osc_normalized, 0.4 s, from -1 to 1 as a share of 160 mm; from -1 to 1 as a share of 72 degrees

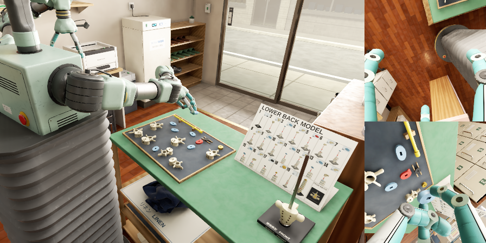R 662 -193 173, 24 -59 -78, 30 -72 63, 29, tips 0 28 102, 19 7 150, -19 7 150. L 344 296 454, 0 0 -100, 0 -100 0, 142, tips 0 82 147, 71 -41 147, -71 -41 147. Base. Camera -354 -806 778, 73 48 -49, 57 -82 3

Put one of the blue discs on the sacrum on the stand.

[0.110, -0.622, 0.364, -0.002, -0.005, -0.076, 0.80, 0.000, 0.000, 0.000, 0.000, 0.000, 0.000, 0.000, 0.000, 0.000, 0.000, 0.000, 0.000, 0.000, 0.000, 0.000, -1.00, 0.000, 0.000, 0.000, 0.000, 0.000, 0.000, 0.000, 0.000, 0.000, 0.000, 0.000, 0.000]
